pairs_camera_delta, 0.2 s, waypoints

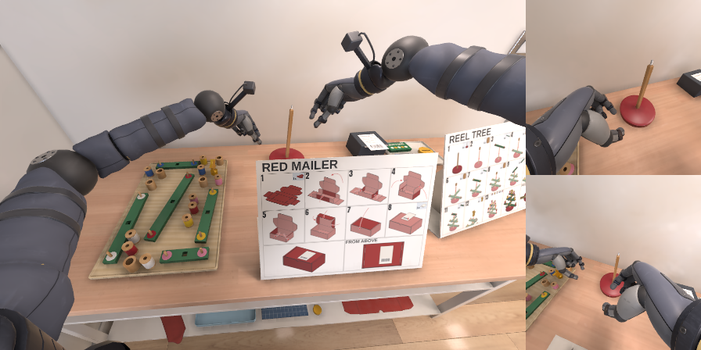R 142 -154 552, -49 68 55, -8 -66 74, 18, tips 15 21 124, 16 66 125, 6 43 73, -10 40 66, -21 39 59. L -17 -128 675, 56 58 60, 10 66 -74, 18, tips 15 -21 124, 16 -66 124, 6 -43 73, -9 -40 65, -21 -39 59. Base. Head 14 42. Camera 540, 0 -74 -67

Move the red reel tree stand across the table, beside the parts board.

R: position x=-12 y=-8 z=+22 rotation rx=+0.3 ry=-0.3 rz=-0.3 grip=-6 thumb thumb_x=+0 thumb_y=+4 thumb_z=+0 index index_x=+0 index_y=+0 index_z=+0 middle middle_x=+0 middle_y=+0 middle_z=+1 ring ring_x=+0 ring_y=+0 ring_z=+0 little little_x=+0 little_y=+0 little_z=+0 | L: position x=+26 y=+1 z=+45 rotation rx=+0.4 ry=+0.1 rz=-0.3 grip=-7 thumb thumb_x=+1 thumb_y=-4 thumb_z=+0 index index_x=+0 index_y=+0 index_z=+0 middle middle_x=+0 middle_y=+0 middle_z=+1 ring ring_x=-1 ring_y=+0 ring_z=+0 little little_x=+0 little_y=+0 little_z=+0 | base forward=+0 left=+0 turn_left=+0.0
